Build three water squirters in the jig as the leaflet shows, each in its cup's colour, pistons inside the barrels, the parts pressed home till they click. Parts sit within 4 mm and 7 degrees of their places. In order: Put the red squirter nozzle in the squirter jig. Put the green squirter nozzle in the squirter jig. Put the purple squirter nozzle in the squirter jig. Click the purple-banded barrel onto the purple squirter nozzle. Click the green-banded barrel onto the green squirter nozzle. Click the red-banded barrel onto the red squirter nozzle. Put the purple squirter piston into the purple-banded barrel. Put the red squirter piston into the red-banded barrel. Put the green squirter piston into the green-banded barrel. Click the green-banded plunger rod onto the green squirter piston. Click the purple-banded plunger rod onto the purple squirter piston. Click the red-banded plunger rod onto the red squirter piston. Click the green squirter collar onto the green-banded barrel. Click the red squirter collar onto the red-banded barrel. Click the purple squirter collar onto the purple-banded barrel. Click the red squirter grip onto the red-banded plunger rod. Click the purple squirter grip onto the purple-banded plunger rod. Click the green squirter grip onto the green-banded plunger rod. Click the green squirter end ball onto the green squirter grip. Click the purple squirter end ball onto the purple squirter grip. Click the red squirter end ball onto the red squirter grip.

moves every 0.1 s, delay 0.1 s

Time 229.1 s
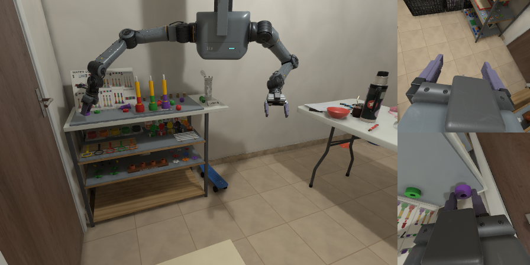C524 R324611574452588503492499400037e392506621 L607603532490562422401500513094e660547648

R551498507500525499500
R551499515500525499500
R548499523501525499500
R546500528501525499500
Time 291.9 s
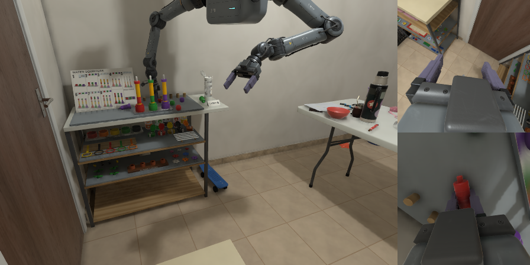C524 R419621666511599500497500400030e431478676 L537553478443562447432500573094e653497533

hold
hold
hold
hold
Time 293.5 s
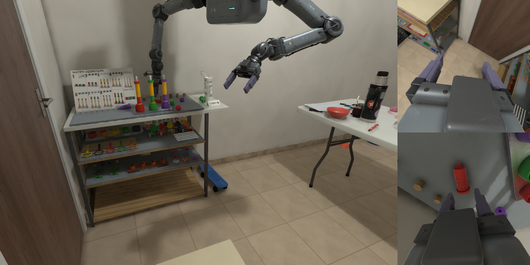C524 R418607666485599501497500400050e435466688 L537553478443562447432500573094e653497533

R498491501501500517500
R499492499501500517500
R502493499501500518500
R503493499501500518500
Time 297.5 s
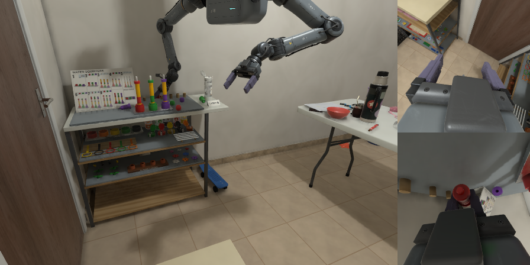C524 R414609665434575506491500400030e441487684 L537553478443562447432500573094e653497533

R486478490497509483500
R487479491497509482500
R487479490496509482500
R487479490495509483500
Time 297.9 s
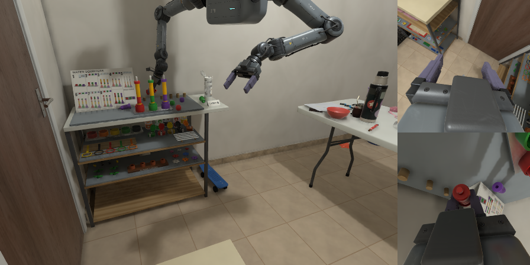C524 R408599660456589510478500402030e438468691 L537553478443562447432500573094e653497533

R488479488495509483500
R489479487495509483500
R489478486494509483500
R490478485493509484500
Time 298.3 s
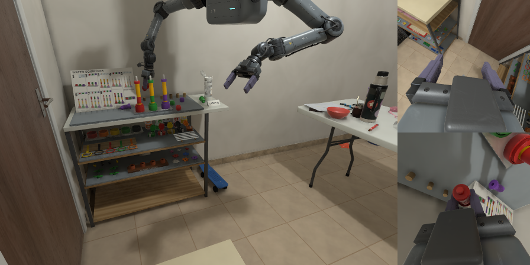C524 R403589655481598507466500406030e436461692 L537553478443562447432500573094e653497533

R492478483492509484500
R493477482492509484500
R493477481492509485500
R494477481491509485500
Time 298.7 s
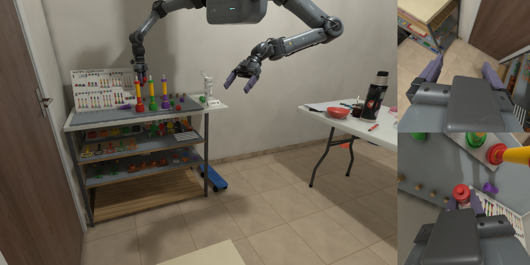C524 R400579647506600497453500412030e435460690 L537553478443562447432500573094e653497533

R495477480490508485500
R496476479490508486500
R497476478490509486500
R498476478489509486500
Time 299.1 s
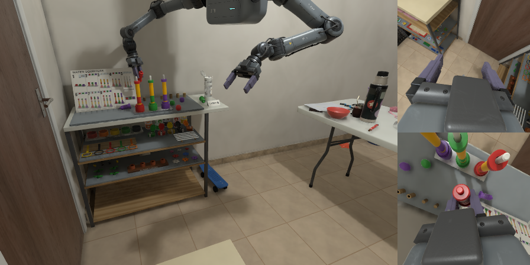C524 R398568638527594481441500419030e432461686 L537553478443562447432500573094e653497533

R498476477489508487500e493500489
R499476477488508488500
R499476475487509488500
R501477475488509488500
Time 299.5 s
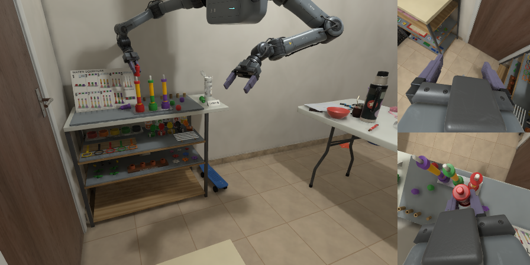C524 R398557627541582461431500428030e429462682 L537553478443562447432500573094e653497533

R501476471489507490500
R502479471490506492500
R502492477493504495500
R502505485497502498500
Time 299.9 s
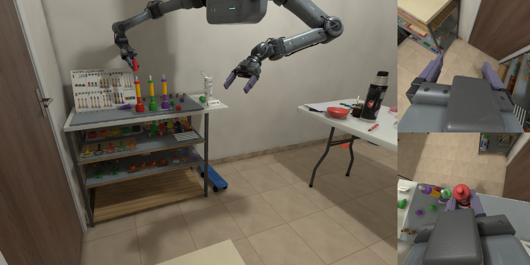C524 R399548616547570446424500435030e428463680 L537553478443562447432500573094e653497533

R501511493
R500511499
R500507501500500500500
hold
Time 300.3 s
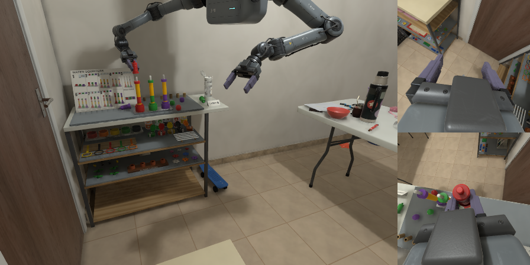C524 R400552613547567443423500436030e428465678 L537553478443562447432500573094e653497533

hold
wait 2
R500505500
R501510500
R501513500
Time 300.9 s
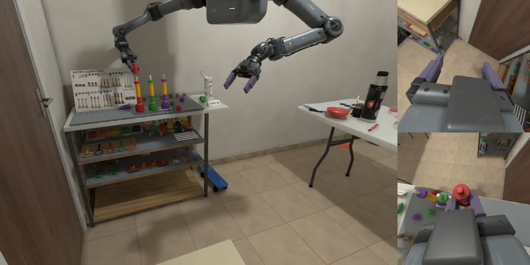C524 R400553613547567443423500436030e428466677 L537553478443562447432500573094e653497533

R500513501
R500514500
R500516500
R501515500
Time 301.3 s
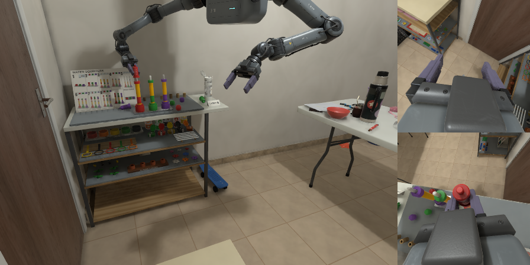C524 R400559613548567443423500436030e427469675 L537553478443562447432500573094e653497533

R502512500
R503511502
R506515502
R507515501
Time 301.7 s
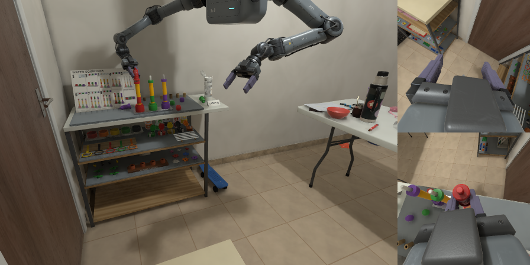C524 R400563613548566442423499436030e427471673 L537553478443562447432500573094e653497533

R507514501
R505509500
R503504500
R502500499
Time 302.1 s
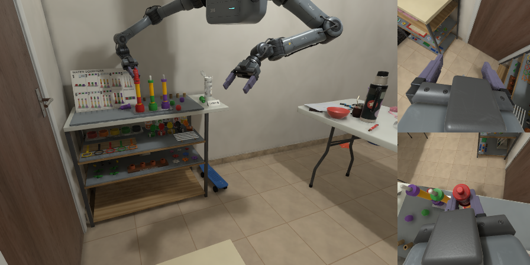C524 R400563613548566442423499436030e427471673 L537553478443562447432500573094e653497533

R501495499
R500484499
R499474500
R499475500
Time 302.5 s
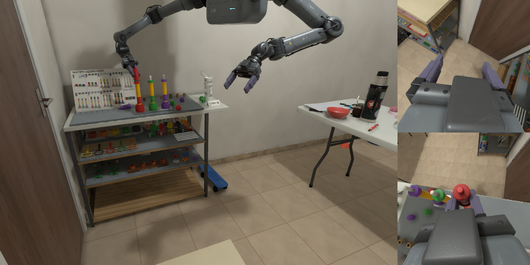C524 R400560613547567443423500436030e427469675 L538553478443562447432500573094e653497533

R500481500
R500490500
hold
hold
